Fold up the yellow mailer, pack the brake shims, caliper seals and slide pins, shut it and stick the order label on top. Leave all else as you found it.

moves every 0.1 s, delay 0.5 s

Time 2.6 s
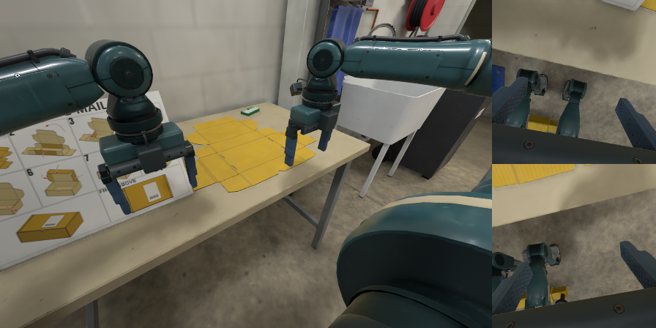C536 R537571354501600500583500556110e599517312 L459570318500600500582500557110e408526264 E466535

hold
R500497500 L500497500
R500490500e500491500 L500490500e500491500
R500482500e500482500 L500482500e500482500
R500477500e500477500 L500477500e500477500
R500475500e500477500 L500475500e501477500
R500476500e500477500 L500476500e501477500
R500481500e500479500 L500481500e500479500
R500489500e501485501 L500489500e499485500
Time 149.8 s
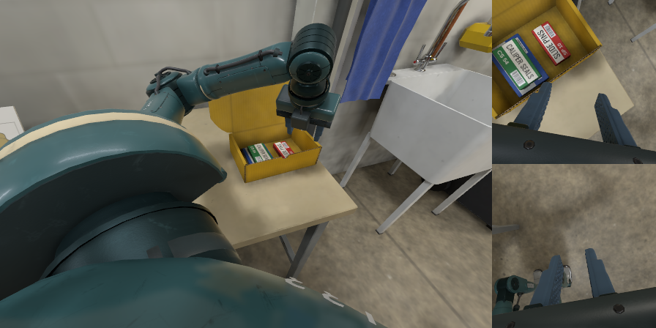C544 R625584219514598510560500420029e598529140 L536574350522591536586500449055e459551356 E554544

B503496511
B505493519
B507491527
B509489535
B511486541
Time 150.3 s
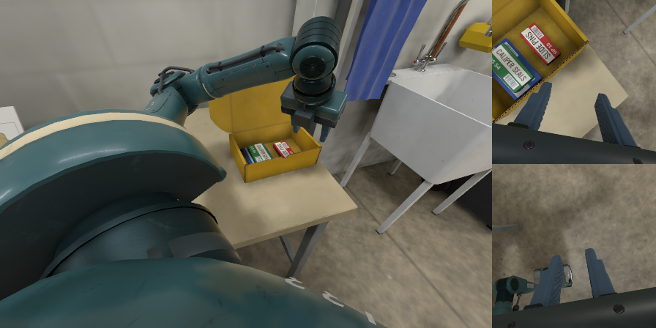C544 R625584219514598510560500420029e598529140 L537573348524591535583500444055e460551356 E554544

B513484548
B514482554
B516480561
B517478566
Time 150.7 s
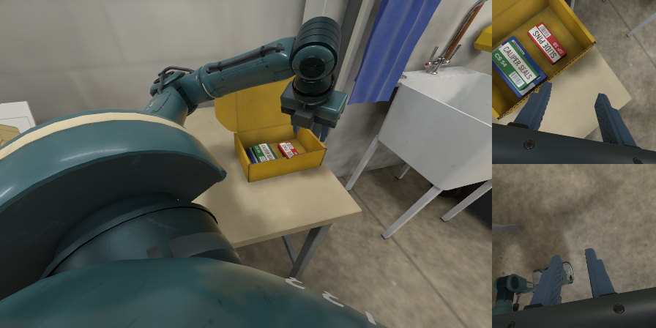C544 R625584219514598510560500420029e598529141 L537573348524591535583500444055e460551356 E554544

B519477570
B520476575
B521475577
B522474580
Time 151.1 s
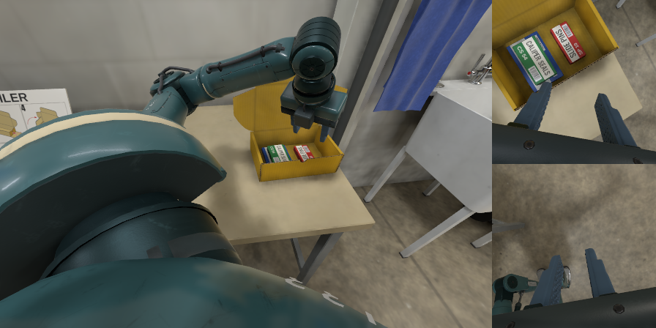C544 R625584219514598510560500420029e598529140 L537573348524591535583500444055e460551356 E554544

B523473583
B523473583
B523473583
B522474583
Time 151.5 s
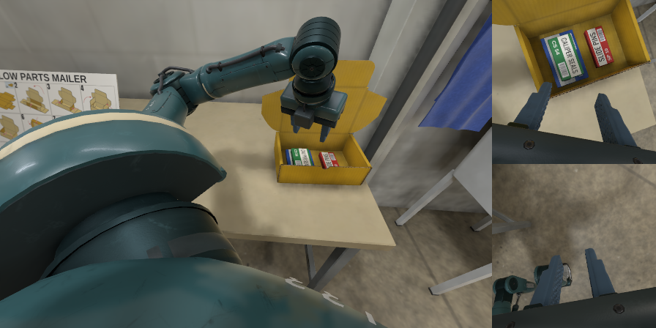C544 R625584219514598510560500420029e598529141 L537573348524591535583500444055e460551356 E554544

B522474582
B521475580
B521475577
B520476574
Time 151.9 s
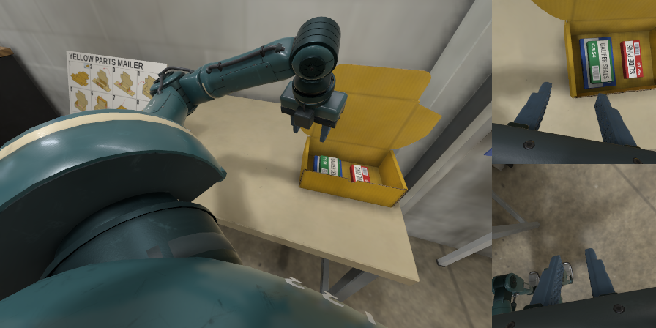C544 R625584219514598510560500420029e598529141 L537573348524591535583500444055e460551356 E554544

B519477569
B517479565
B516480560
B514482554
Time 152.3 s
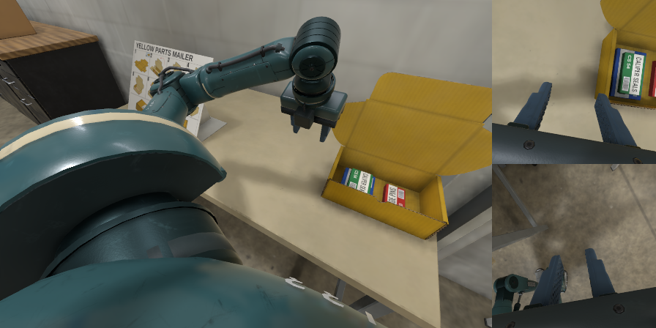C544 R625584219514598510560500420029e598529141 L537573348524591535583500444055e460551356 E554544

B512485547
B510487540
B509489532
B507491525
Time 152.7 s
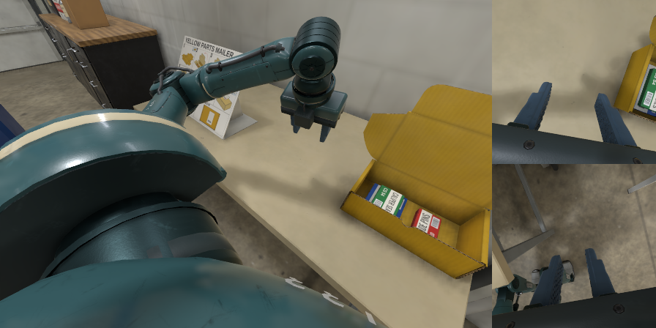C544 R625584219514598510560500420029e598529141 L537573348524591535583500444055e460551356 E554544

B504494518
B502497510
hold
hold
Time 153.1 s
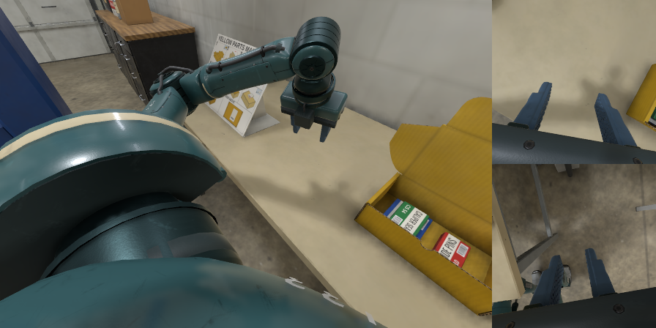C544 R625584219514598510560500420029e598529140 L537573348524591535583500444055e460551356 E554544

hold
hold
hold
E499500
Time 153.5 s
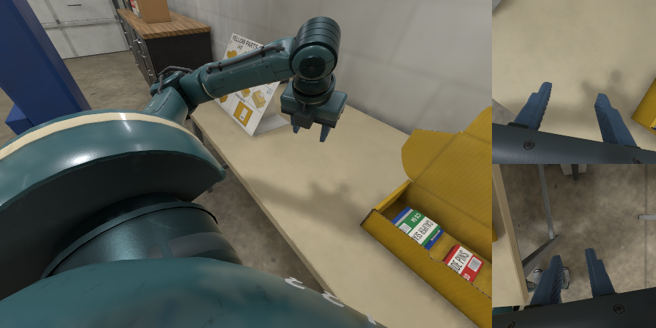C544 R625584219514598510560500420029e598529140 L537573348524591535583500444055e460551356 E554544

E485498
E458495
E424490
E393486
E372483
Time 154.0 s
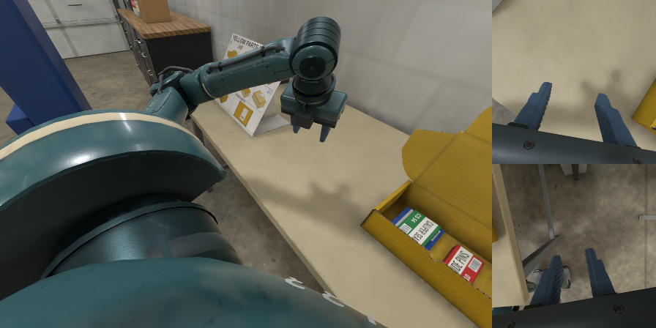C544 R625584219514598510560500420029e598529140 L537573348524591535583500444055e460551356 E554544

E365483
E374484
E396487
E430491
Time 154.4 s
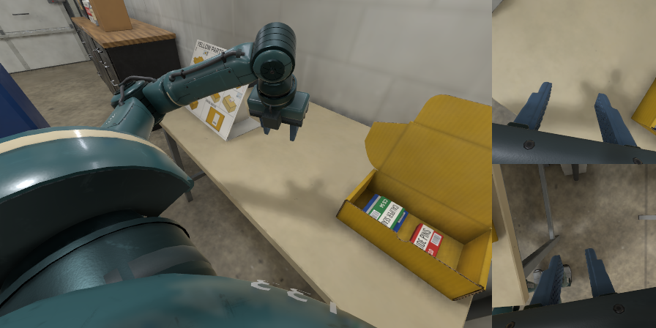C543 R625584244512598513575500434029e614530162 L513573353516591539592500462055e436552345 E543543

hold
hold
hold
hold
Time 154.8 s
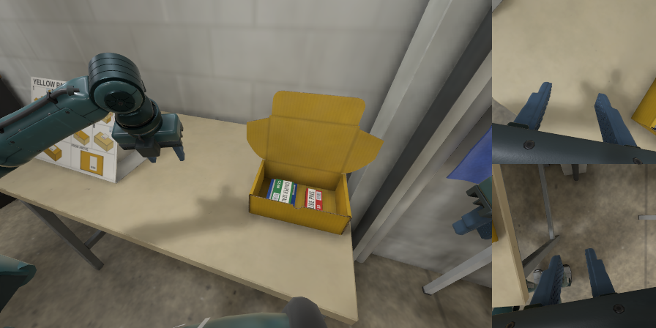C539 R598586308503598517599500484029e632531232 L445575341493591542599500517055e384553294 E511538

hold
hold
R498499502499501501503 L502500502501502500500
R489492510496507509500 L512497514503511499500
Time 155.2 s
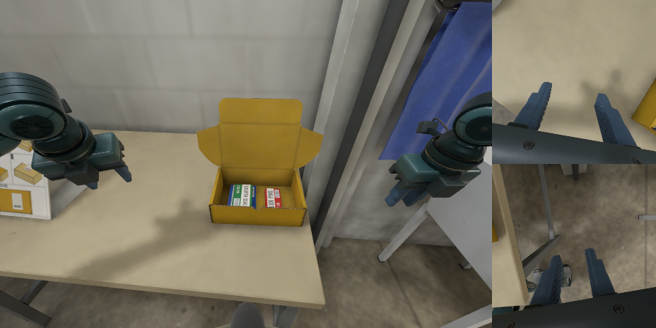C538 R582586324500598518600500502029e630532256 L426575330486591540594500534055e374554272 E500537

R479484519493514517500 L523495528506520498500
R475480524492518520500 L529494535508525498500
R474479524491518521504 L530494534509526499500
R474478524491517521500 L530493533509526498500
R475478526492517521500 L529493533509526498500
R475478526491518521500 L529493533509526498500
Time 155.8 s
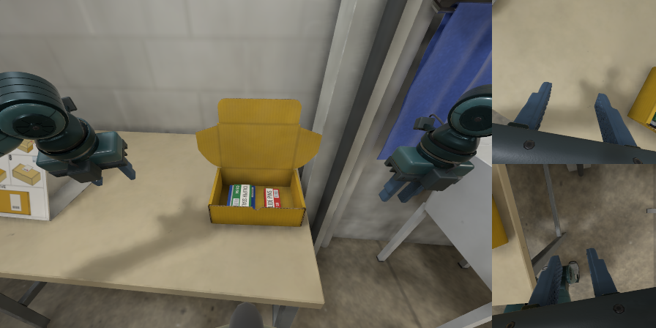C538 R579584328492599514599508494032e629531258 L429575334491590544597498524055e375554273 E500537

R475478526491518521503 L530493532509526498500
R475477526492518521500e491498514 L530493532508526498500
R475477527492518521500e491498513 L530493532509527498500
R476476527492518521500 L530493531509527498500
